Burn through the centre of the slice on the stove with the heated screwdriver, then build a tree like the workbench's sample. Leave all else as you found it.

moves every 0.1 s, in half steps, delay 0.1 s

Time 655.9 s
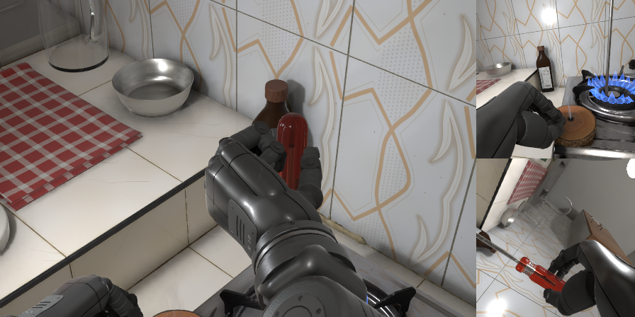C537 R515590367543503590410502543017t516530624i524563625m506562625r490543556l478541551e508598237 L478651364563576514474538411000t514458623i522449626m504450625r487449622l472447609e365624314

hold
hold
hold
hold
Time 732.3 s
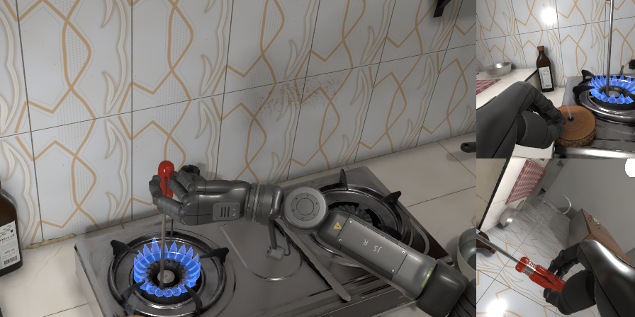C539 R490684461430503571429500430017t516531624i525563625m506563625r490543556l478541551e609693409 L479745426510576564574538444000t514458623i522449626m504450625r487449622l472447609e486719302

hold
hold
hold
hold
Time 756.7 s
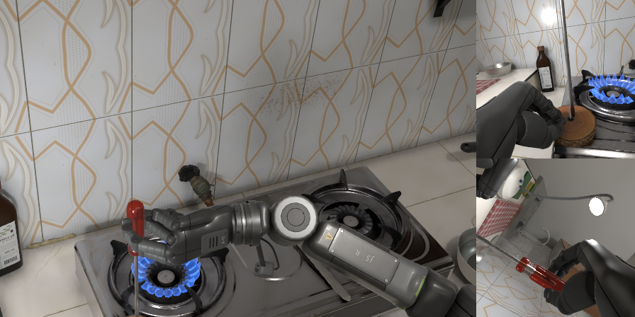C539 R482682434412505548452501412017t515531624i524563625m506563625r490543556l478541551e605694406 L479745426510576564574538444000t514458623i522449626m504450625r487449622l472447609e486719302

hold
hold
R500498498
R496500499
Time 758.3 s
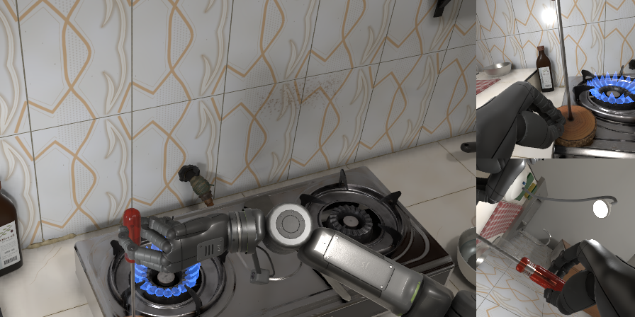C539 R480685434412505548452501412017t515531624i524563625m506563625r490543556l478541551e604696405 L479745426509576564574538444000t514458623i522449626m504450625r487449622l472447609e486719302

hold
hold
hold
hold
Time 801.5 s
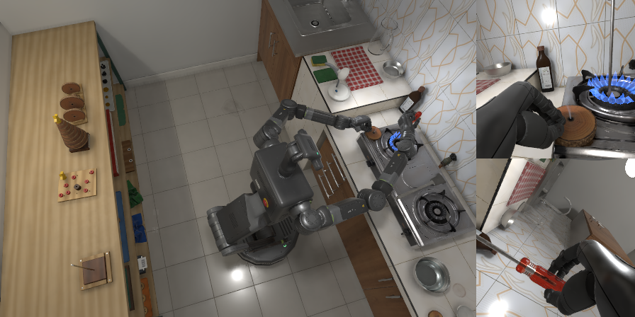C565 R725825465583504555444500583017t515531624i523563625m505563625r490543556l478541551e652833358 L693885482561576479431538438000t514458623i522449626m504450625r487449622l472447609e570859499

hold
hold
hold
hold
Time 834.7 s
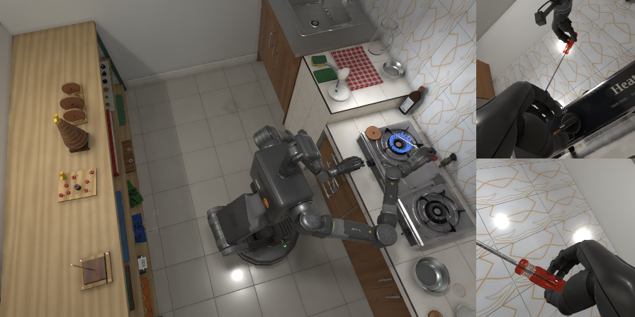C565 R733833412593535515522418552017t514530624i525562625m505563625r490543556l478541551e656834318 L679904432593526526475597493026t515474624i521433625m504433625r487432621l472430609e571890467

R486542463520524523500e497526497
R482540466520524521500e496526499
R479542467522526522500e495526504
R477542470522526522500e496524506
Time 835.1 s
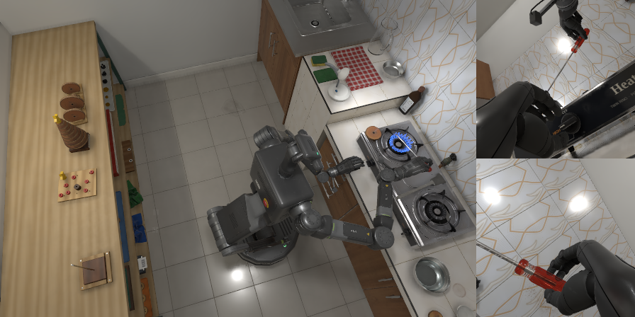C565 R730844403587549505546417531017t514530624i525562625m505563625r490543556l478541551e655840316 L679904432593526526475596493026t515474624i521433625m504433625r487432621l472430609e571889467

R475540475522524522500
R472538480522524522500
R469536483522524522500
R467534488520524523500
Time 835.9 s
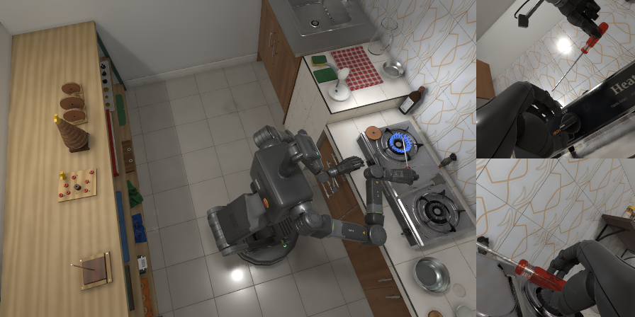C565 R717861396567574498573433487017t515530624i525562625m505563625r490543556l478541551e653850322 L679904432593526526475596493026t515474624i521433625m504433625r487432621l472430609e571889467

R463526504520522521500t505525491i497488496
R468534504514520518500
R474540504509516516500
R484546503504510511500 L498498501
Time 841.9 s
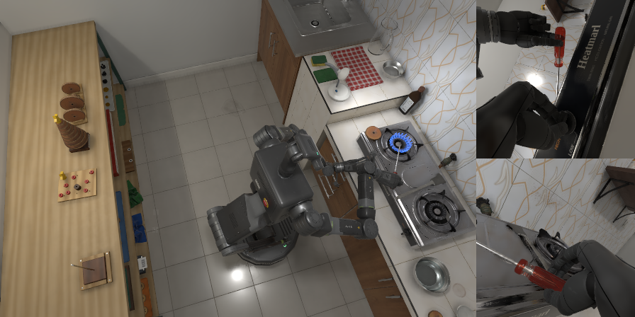C565 R708881397551586494580450466017t515530624i524563625m507563625r490543556l478541551e649860331 L688904435588519543458574553002t521460624i516439625m504447624r487446621l472445609e577882473

L501500496537500511500
L503502495538500513500t492470484i502522491e507484515
L503506495539502515500
L503508495540502514500t491468483i496520492
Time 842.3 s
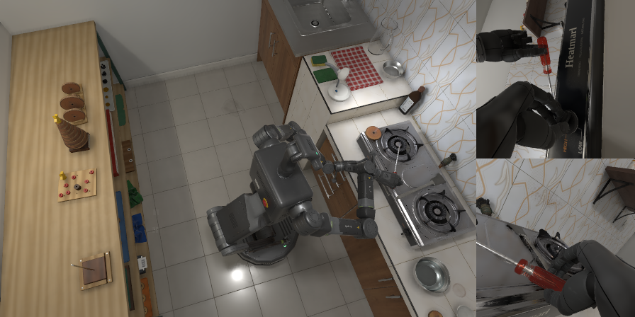C565 R708881398551586494580450466017t515530624i524563625m507563625r490543556l478541551e649860331 L688903436587513548453554570002t522461624i523439626m505447623r487446621l472445609e578879476

L503508495540500514500i497521491m500502499
L503506495539500515500
Rt505525491m498488495 L501506497539500515500t491469483i499523490
L501506497540500512500
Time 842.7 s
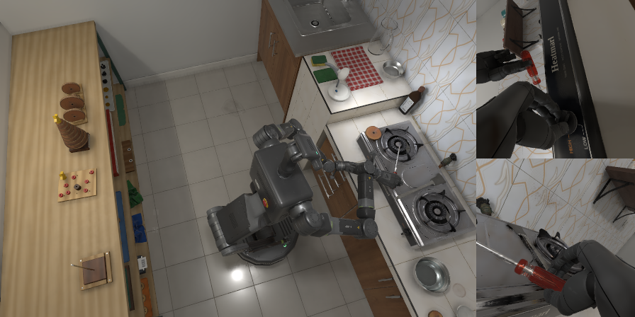C565 R708881398551586494580450466017t516530624i524563625m507563625r490543556l478541551e649860331 L688903435586507551450529582002t521460624i521438626m504447624r487446621l472445609e578877478

L501506497540500512500t490469483m500501499e513480508
L502508499539500515500t490469483i498521491
L502508499539500515500
L500508500539500515500t490469483i498523490
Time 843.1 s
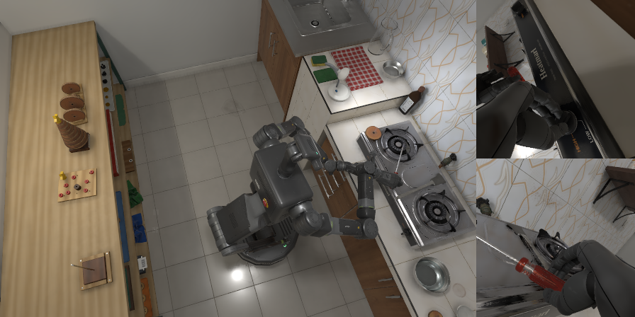C565 R708881397551586494580450466017t517530624i524563625m505562625r490543556l478541551e649860331 L688904435586499551449502586003t519461624i521439626m504446624r487446621l472445609e581873480

L500506500540500514500
R499502498t503525491m500489496 L501506502540500514500
R499512498502496499500 L501506504540498512500i493520491m501505498e524470503
R499520496501494497500 L499504504538498513500i492518492m500505499
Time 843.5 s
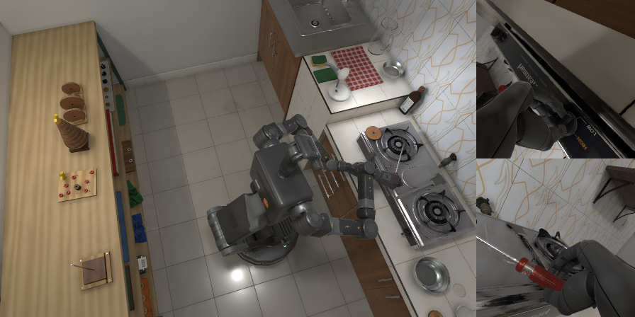C565 R708882397551586495580450466017t516530624i524563625m505562625r490543556l478541551e649860331 L688904434586493550450478584004t517462624i528441625m504445624r487446621l472445609e583870481

R497524497501494497500 L501502504540498514500i495520491m500504499
R497522499502494499500 L501498502533498510500t497468484i500523490
R497518499t502525491
R499514498
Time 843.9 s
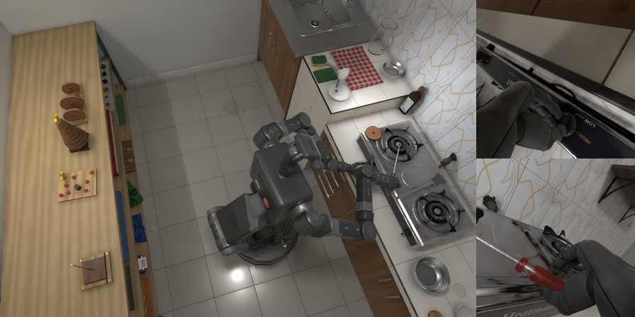C565 R708887397552585498581450469017t516530624i524563625m505562625r490543556l478541551e648862328 L688905435587488548452455575004t515461624i519439625m504445625r487446621l472444609e587865481

R500510500499500498500 L503496503t496472485
R500508500 Lt506470485i504520493m501508496r500501500l500501500
R498502501498500501500 Lt506469483i504521492
hold
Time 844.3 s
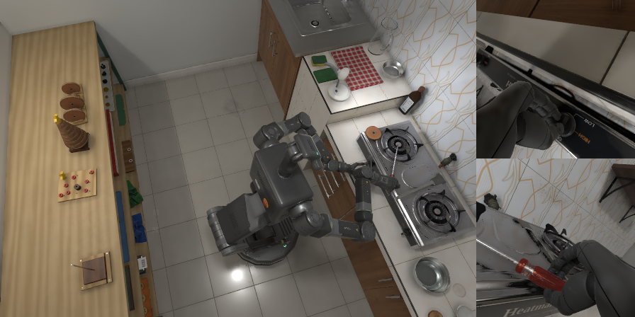C565 R708889397552585497581449470017t516530624i524563625m505562625r490543556l478541551e647864328 L687904434587487548452455575000t517458623i522439626m505446624r487447622l472445609e587864481

hold
R500500500 Lt501469483i497523490m500505498r500501500l500501500
hold
hold
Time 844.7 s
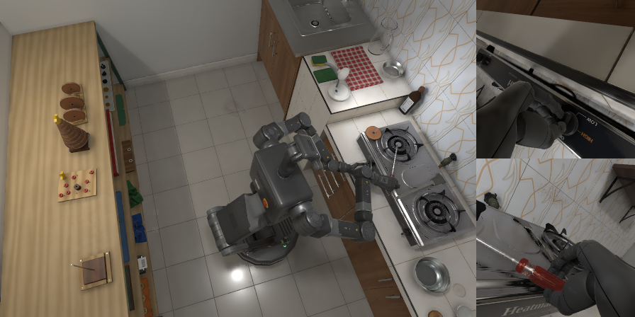C565 R708889397552585496581449470017t516530624i524563625m505562625r490543556l478541551e647864328 L687904434587487548452455575000t519458623i525439626m505448623r487448622l472446609e588864481

R501502502
Li494524490m500502499
hold
hold
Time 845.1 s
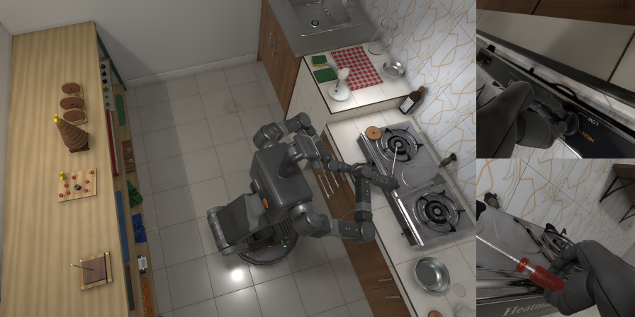C565 R708890397552585497581449470017t516530624i524563625m505563625r490543556l478541551e647864328 L688903433587487548451456575000t520459623i527440626m505450623r487448621l472446609e588865481

Lt499468482i492520491m500503498
Rt501519494i499491497m500492497 Lt499469484
Rt500507498i500497499m500497499 L504506511496498501500t498479490i495514494m500498500r500495501l500495500
Rt500499500i500501500m500501500 L505502509489498499500t498501499i500500499m500491501r500492500l500492500
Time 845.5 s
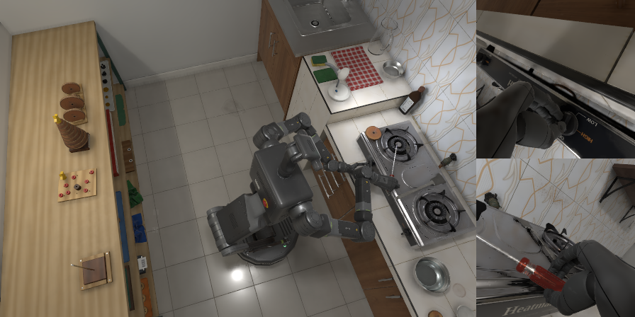C565 R708890397552585497581449470018t515530624i524563625m505563625r490543556l478541551e647864328 L687904434587487548451456575000t518458623i520440625m504448623r487448621l472446609e587865481

Rt500499500i500501500m500501500 L505502509482498497500t497517502i501491500m500489501r501488500l500486500
Rt500498500i500502500m500501500 L505502509479500494500t497520502i500491500m500485502r501492499l500491500
Rt500498500i500502500m500502500 L504500507479500494500t498520501i500491500r500491500l500490500
R498496501t501495500i500505500m500506500r500499501l500499501 L498498501484500495500t499508500i500497500m500494501r500493500
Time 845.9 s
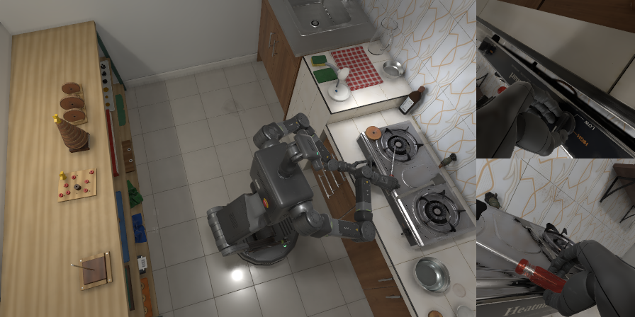C565 R709890397552585497581450470022t515528624i524565625m505565626r490543556l478541551e647864328 L688904435586491550450467580024t515473625i521433625m504434625r488436621l472433609e585867481

Rt501488500i500510500m500511500r500499502l500499504 L498496501491500497500t500501500
R496494499t501486500i500511500m501511500r500498506l500499503 L496498499496500499500t501499500i500499500m500497500r500496500l500497500
R493490498t500493500r500499504l501499506 L491498497491500497500t501505500i500493500m500492500r500492500l500492500
R489482499r500497504 L484498495484500495500t500508500i500491500m500490500r500490500l501490500
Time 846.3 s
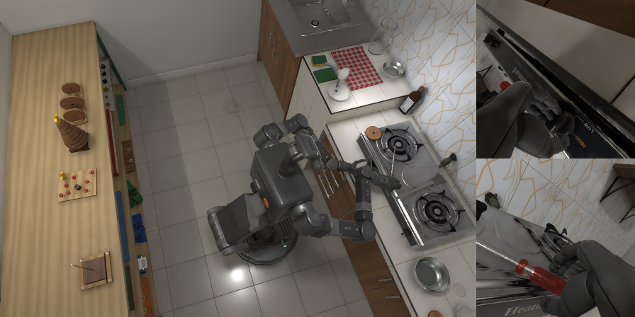C565 R708890397552585497581450470045t516516624i524576625m506576626r490541560l478540554e647864328 L688904435586493550450474582032t515477624i521430625m504430625r488429622l472427610e584868481

R485476501r500498504l501499504 L477496493477500493500e483514506
R484472501e506488500 L472496492474500492500t500504500i500496500e480514504
R484472501e506486500 L470498493472500492500
R483472499r500501501 L472496492472500492500
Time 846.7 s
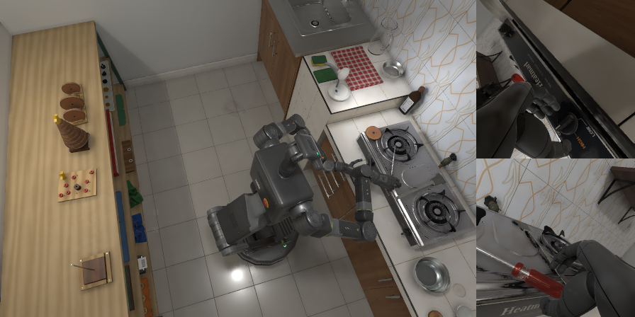C565 R706885397552585497581449470047t516516624i524578625m506578626r490539564l479539559e648863328 L683904434586497551449491585049t515485624i521421625m504421625r488420621l473418610e580871482

R483476499r500501501 L474496492474500492500
R487478500r500501501 L479498494481500494500
L489498497490500495500
Rr500500501
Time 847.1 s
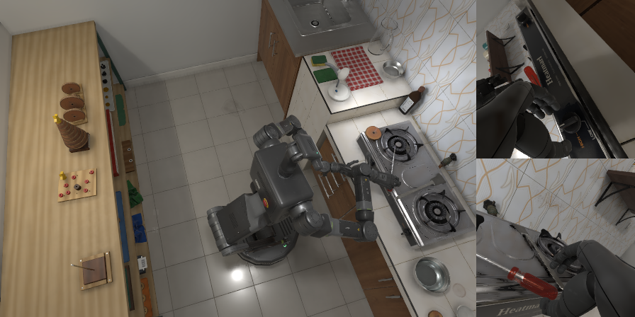C565 R703881397552585497581449470047t516516624i524578625m506578626r490540565l479539559e649861328 L679904432586502551449507586049t515485624i521421625m504421625r488420621l473418610e575875483

hold
hold
hold
R497496499
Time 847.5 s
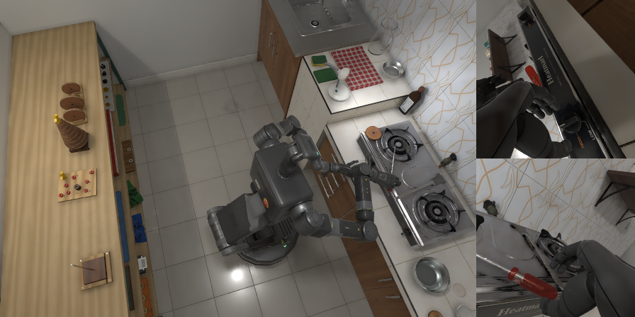C565 R703881397552585497581450470047t516516624i524578625m506578626r490540566l479539559e649861328 L679904432586502551449508586049t515485624i521421625m504421625r488420621l473418610e575876482

R496494499
hold
hold
hold
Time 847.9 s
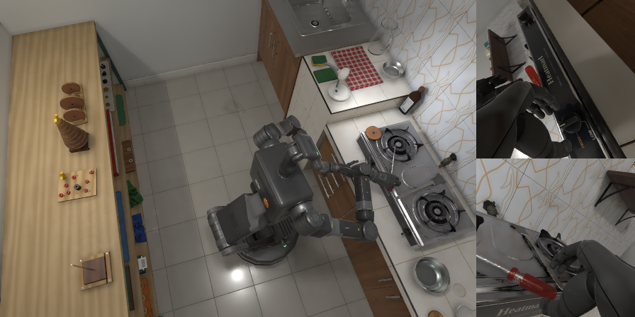C565 R703880397552585497581450470047t516516624i524578625m506578626r490540566l479539559e649861328 L679904432586501551449508586049t515485624i521421625m504421625r488420621l473418610e575876482

R505480484499496504500t499505500i500495500m500494500 L496488501492494501500t500505500i500495500m500495500r500495500l500495500
R512460465499492509500 L495480504484490501500t500511500i500490500m500490500r500490500l500493500
R515440449497490511500i500495500m500494500 L492472502475488502500t500512500i500489500m500489500r500489500l500492499
R511432444496490512500t500504500i500495500m500495500e510458442 L493466504473484501500m500492500r500492500l500495499
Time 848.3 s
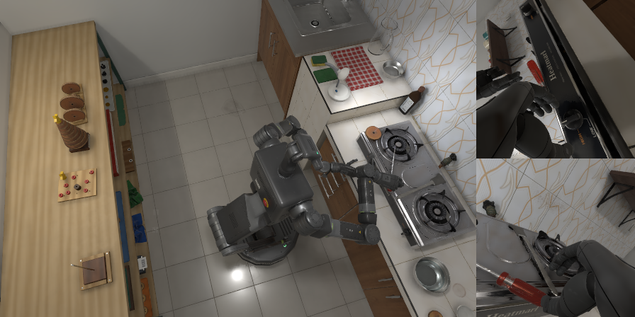C565 R704874391547588498585454474037t515520624i524573625m506572626r490540566l479539559e650857321 L678901433583508555444516581067t515494625i521412625m504412625r488411622l473411609e574876482

R507422439497490511500t500504500i500496500e510452440 L492462507468482500500l500496498
R503418438497490509500t500504500e506454441 L492460507466482499500
R498414435497492509500t500501500m500498499e501456445 L492460509466482499500
R494412437497494509500t501509498i499495499m500495498r500500498l500500499e498454450 L492460509468480500500
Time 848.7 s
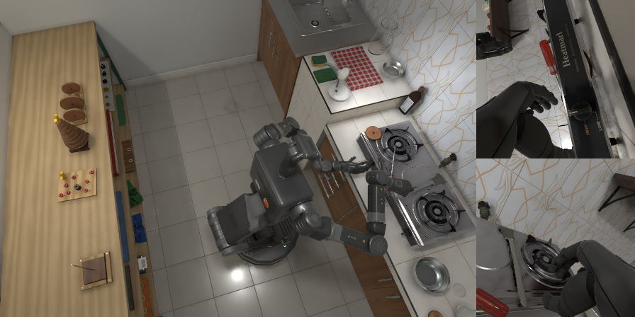C565 R706859380542591499589459481030t515524624i524569625m506569626r490540566l479539559e651850312 L677895435576520562435532569074t515498624i521409625m504408625r488408622l473410609e574878482

R494414437497494509500t500501500i500499500m500499500r500501500l500500501e497454453 L492460509468480500500
R495414439496492508500m500502500r500500501 L492460507466482500500
R493414439498492507500m500503501r500500501l500500501 L492460509466482500500e510504491
R493412439499494509500i500501500 L493460511468480500500t500503500i500497500m500497500r500497500l499494498e509502489
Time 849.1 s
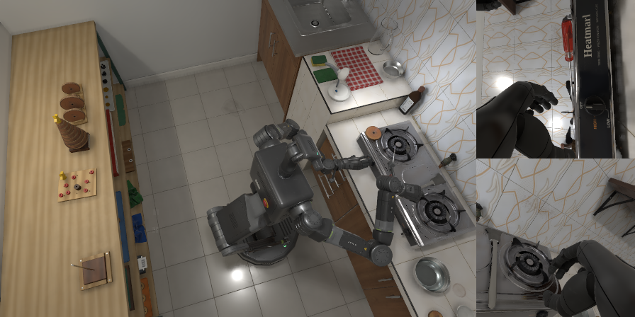C565 R704839365535594499593465487027t515525624i524568625m506568625r490540566l479539560e650838299 L675887437566538565426548547074t515498624i521409625m504408625r488408622l473410609e575879479

R493412439497494509500 L494462515468480500500t500508500i500491500m500492500r500492500l499491496e508504487
R493414439496494508500 L497466516466482499500t500513499i500490500m500487500r500487500l499487494e508504485
R493418441498494507500 L499470521466482499500i500492500m500489500
R495422445498494507500 L502472525466482500500t500506499i500494499r500494500
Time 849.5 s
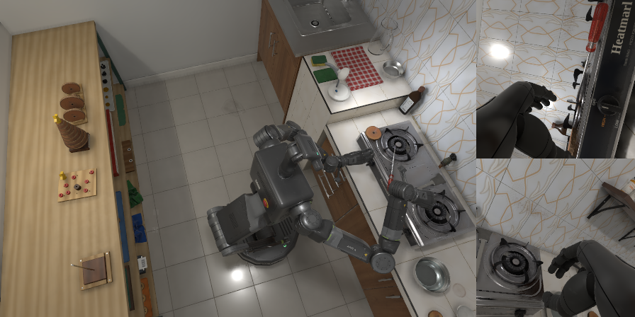C565 R703822352529596499595471492028t515525624i524568625m506568625r490540566l478539560e648829293 L674880440557554562421557524096t515510624i521397625m504396626r488395622l473399604e576880476

R493432454497494505500 L504474526466480500500l499497498
R494446464497496505500 L507476527468480500500
R496470480 L507478529468482500500
L508478531468482500500
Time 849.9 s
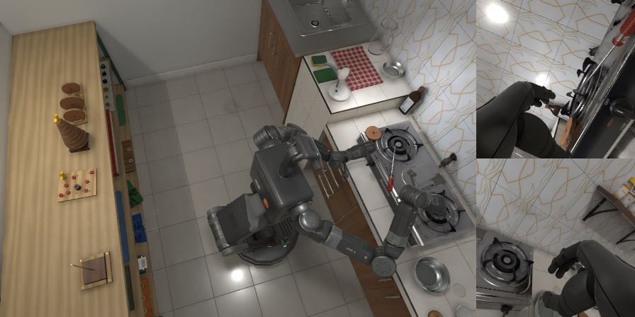C565 R702811344526597499596474495028t515525624i524568625m506569625r490540566l478539560e647824291 L675877444550567556419559502096t515512623i521394624m504394625r488393622l472398604e578881474

L506478532468482500500
L507476529466482499500e518494490
R496496501 L506476530466480499500e518492492
L506478530468480500500
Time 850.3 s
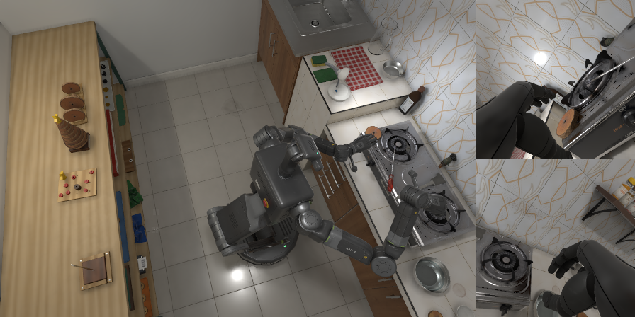C565 R702811344526597499596474495028t515525624i524568625m506568625r490540566l478539560e647824291 L677873450543579543421556476096t515512623i521394624m504394625r488393622l472399604e581880471

L506478530468482500500
L506478532466482500500
L506478532466482500500e519484494
L508480531468482500500e520474510
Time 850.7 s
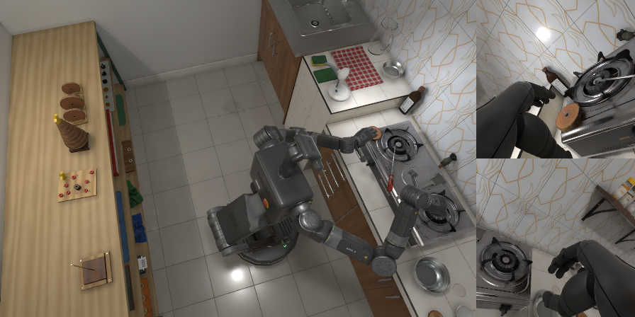C565 R702811344526597499596474495028t515525624i524568625m506568625r490540566l478539560e647823291 L679869456538588528425547453096t515512623i521394624m504394625r488393622l472399604e584879469

L513486534468482500500e518470517
L519494538466480500500e516468518
L529502543466480500500e516474510
L537512549466482499500e515480501
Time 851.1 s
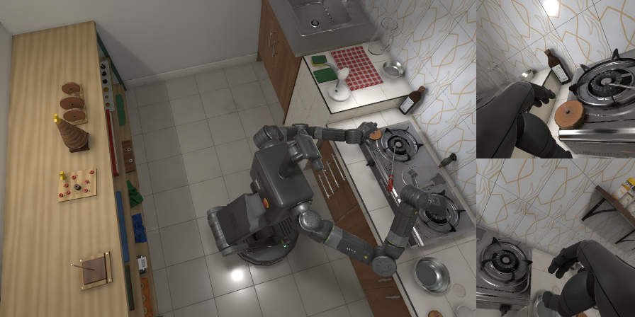C565 R702811344526597499596474495028t515525624i524568625m506568625r490540566l478539560e647823291 L683868463534593511433533433096t515512623i521394624m504394625r488393622l472399604e588873471

L543524549468482500500e516478505
L547526552468482500500e519472506
L547528552468482500500e520474498
L545524548470482499500
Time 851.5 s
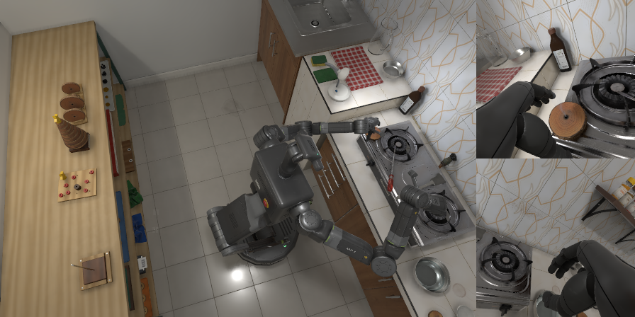C565 R702811344526597499596474495028t515525624i524568625m506568625r490540566l478539560e647824291 L692873472533594493443514419096t515512623i521394624m504394625r488393622l472399604e592868472

L538520540476486497500
L529518530480490498500
L514510518489494499500
hold
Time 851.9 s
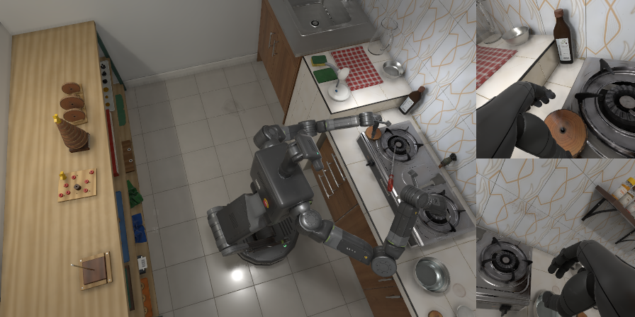C565 R702811344526597499596474495028t515525624i524568625m506568625r490540566l478539560e647823291 L700878480535592480451500413096t515512623i521394624m504394625r488393622l472398604e596863470

hold
hold
hold
hold
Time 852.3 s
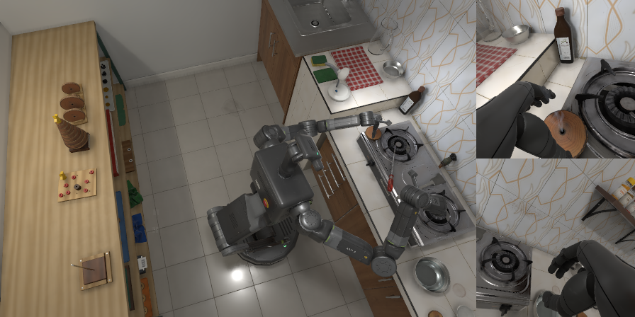C565 R702811344526597499596474495028t515525624i524568625m506569625r490540566l478539560e647823291 L701878480535592480451500413096t515512623i521394624m504394625r488393622l472398604e597862470

R497498503 L497498503
hold
hold
hold
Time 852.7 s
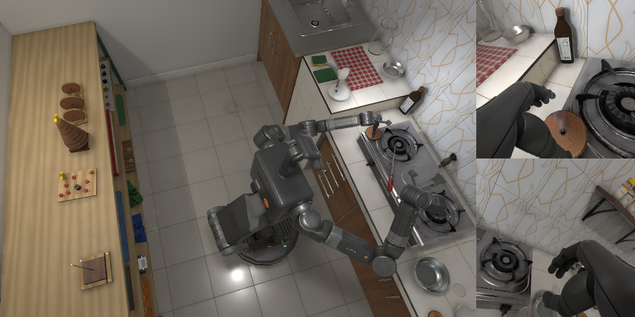C565 R702811344526597499596474495028t515525624i524568625m506568625r490540566l478539560e647823291 L701878480535592480451500413096t515512623i521394624m504394625r488393622l472398604e597862470

hold
Lr500507501l500499500
L499498503i501500500m501500500r500538496l501519506
Li502500500m502500500r502563470l505550497
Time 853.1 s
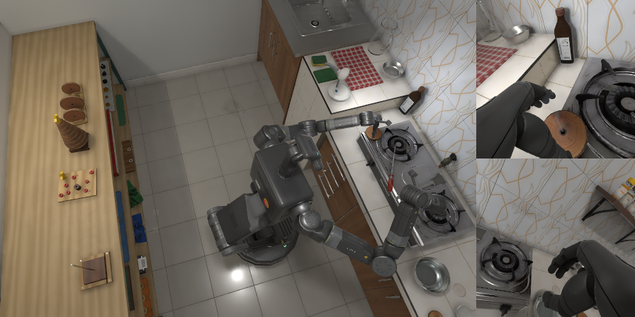C565 R702811344526597499596474495028t515525624i524568625m506568625r490540566l478539560e647823291 L701878480535592480451500413096t515512623i522394624m504394625r488407623l472402605e597862470

L498496501r502554450l507561471
Lr502526454l505540452
Lr501505476l502514463
Ll500500482
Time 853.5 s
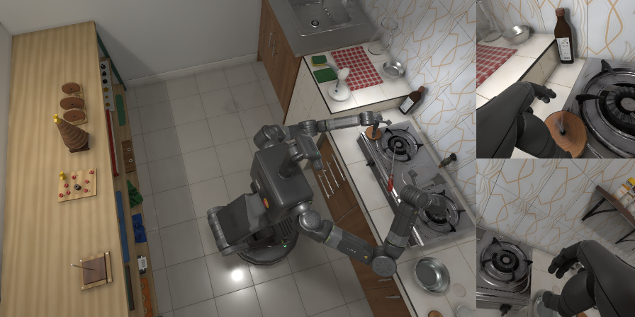C565 R702811344526597499596474495028t515525624i524568625m506568625r490540566l478539560e647823291 L701878480535592480451500413096t515512623i523394624m506394625r490460573l479462570e597862470

Lr501500498
Lr500500498l500499497
L496508501r500500498
L496518501r500499497
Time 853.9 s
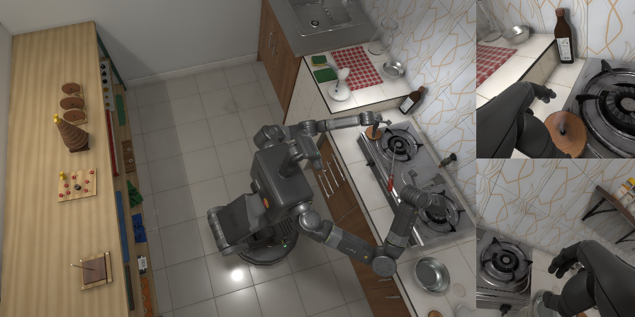C565 R702811344526597499596474495028t515525624i524568625m506569625r490540566l478539560e647823291 L701878480535592480451500413096t515512623i523394624m506394625r490461569l478461560e597863470

L498528501r500500498
L498530501499500498500r500500498
L498530501r500500499
L497526503
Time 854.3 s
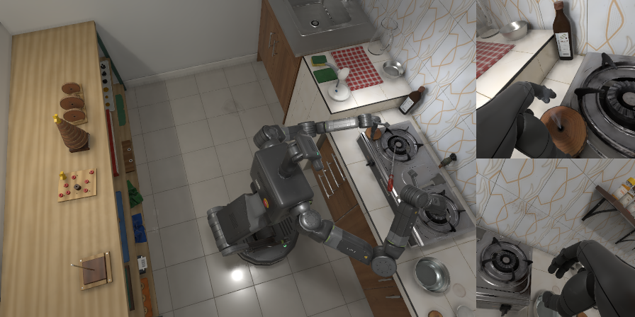C565 R702811344526597499596474495028t515525624i524568625m506568625r490540566l478539560e647823291 L701884480535591480451500413096t515512623i523394624m506394625r490460566l478461560e596865469

L498520501l501500500
L498516501t500494502i500505501m500501500
L498510501t500490502i500508502m500505500
L496504501t500491501i500508501
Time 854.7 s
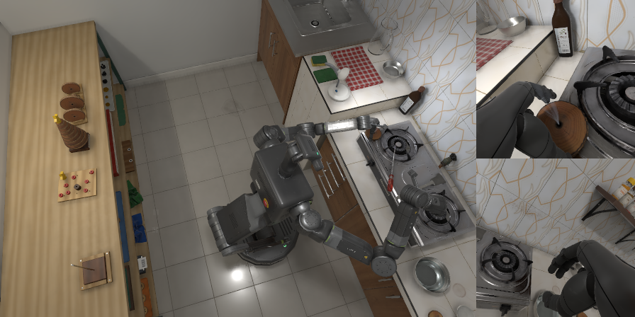C565 R702811344526597499596474495028t515525624i524568625m506568625r490540566l478539560e647823291 L701889480536591480451500413096t515509624i523397625m506395625r490460566l479461560e595867469

L496500501t500495500i500505500m500505500
Lt500502500i501500500m500505500
Li500499500
Lt500494501i500503501m501500500
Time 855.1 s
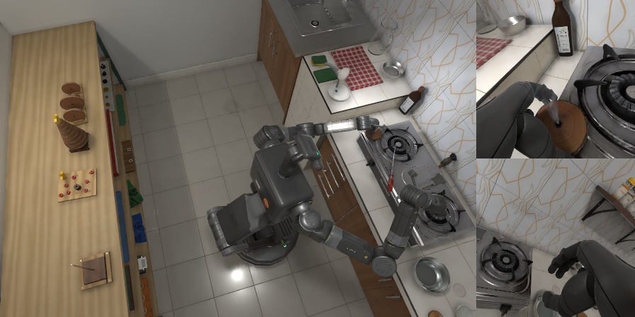C565 R702811344526597499596474495028t515525624i524568625m506568625r490540566l478539560e647823291 L701889480536591480451500413093t515508624i524400625m506401625r490460566l479461560e594867469

Lt500486502i499506501m501501500r500500498l500500499
Lt500482501i500509501m500504500r500500497l500500497
Lt501484501m500507500
Lt501486501i499510501r500500497l501500497
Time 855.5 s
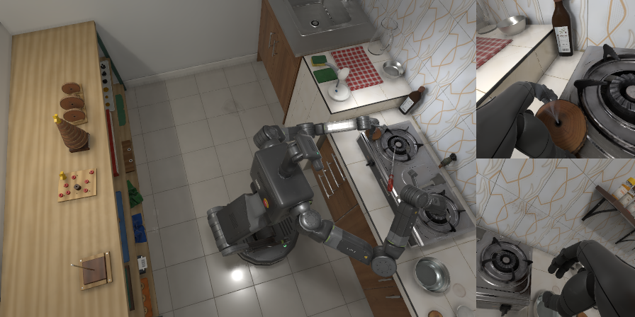C565 R702811344526597499596474495028t515525624i524568625m506568625r490540566l478539560e647823291 L701889480536591480451500413089t515504624i524400625m506399625r490460564l479461558e594867469

Lr500500497
L498492501l501499498
L498484501r500500497l500500498
L498470501
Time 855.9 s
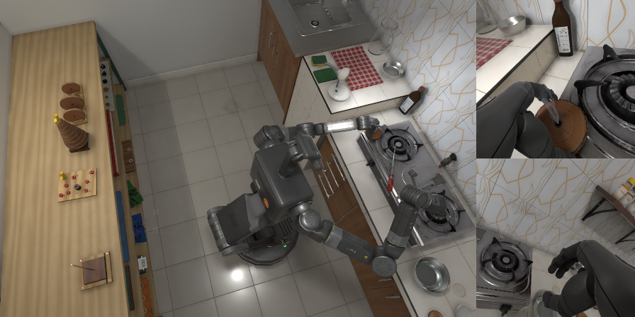C565 R702811344526597499596474495028t515525624i524568625m506569625r490540566l478539560e647823291 L701888480536591480451500413089t515504624i524401625m506400625r490460560l479460555e595867469

L498460501r500499497l500500498
L496446501
L494436500
L485426501500502500500i500509502r499499499l500499499
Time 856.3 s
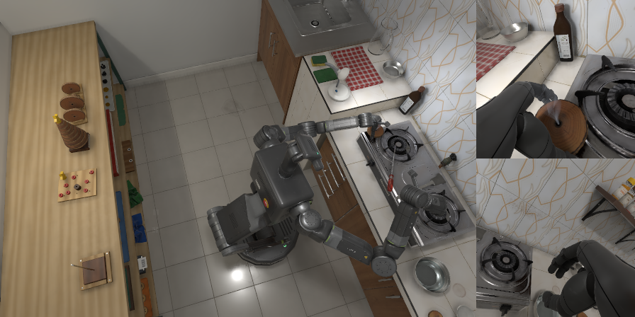C565 R702811344526597499596474495028t515525624i524568625m506569625r490540566l478539560e647823291 L701878480536591480451500413089t515504624i524401625m506400625r491459558l479460553e597863470

L476424497500506500500e501476521
L459422497500510500500
L444422495500514500500r500499499l500499499
L430420493500518500500
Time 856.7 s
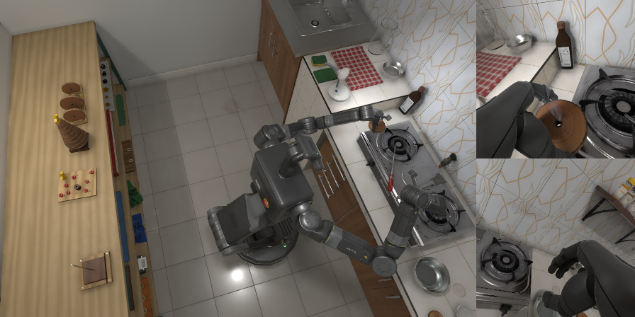C565 R702811344526597499596474495028t515525624i524568625m506568625r490540566l478539560e647823291 L695864479535591478447500415089t515504624i524401625m506400625r490459557l478459552e596860473

L424418491498520501500
L419420491498520501500
L419418491500522500500
L419418491500522500500
